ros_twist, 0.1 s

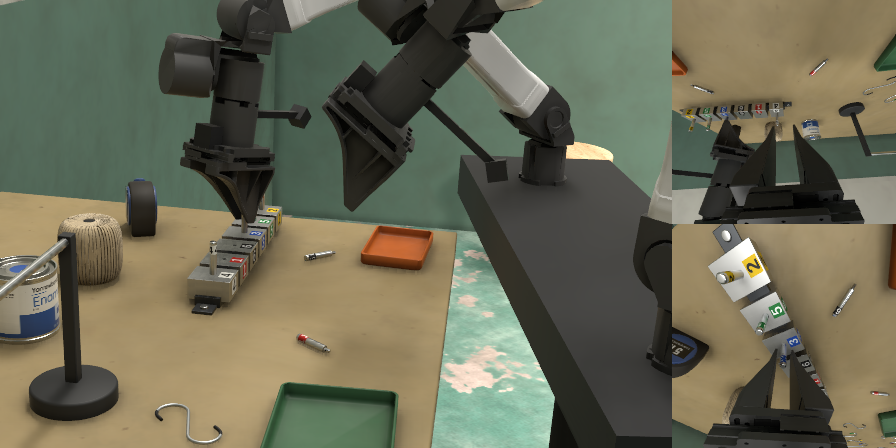R 488 -101 58, 11 12 -99, -74 67 0, 18. L 359 98 145, 63 -9 -77, 14 99 0, 24. Camera 419 1121 461, -4 -95 -32, -100 2 4

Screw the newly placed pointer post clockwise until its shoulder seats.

right_twist: {linear: {x: -0.001, y: 0.003, z: -0.002}, angular: {x: 0.01, y: 0.02, z: 2.05}}
right_gripper: {position: 0.018}
left_twist: {linear: {x: 0.000, y: 0.000, z: 0.000}, angular: {x: 0.00, y: 0.00, z: 0.00}}
left_gripper: {position: 0.024}
